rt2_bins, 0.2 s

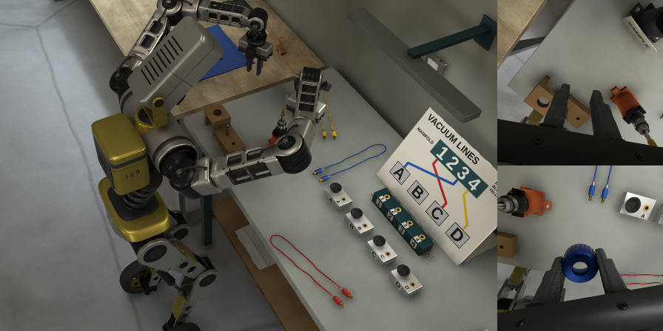R 474 -157 249, 0 0 -100, 43 -90 0, 40. L 502 190 227, 0 0 -100, 50 -87 0, 28. Base. Camera -363 -1154 1530, 36 55 -75, 86 -50 4

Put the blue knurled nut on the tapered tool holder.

0 135 164 128 129 129 144 185 128 128 128 128 128 128 190 128 128 128
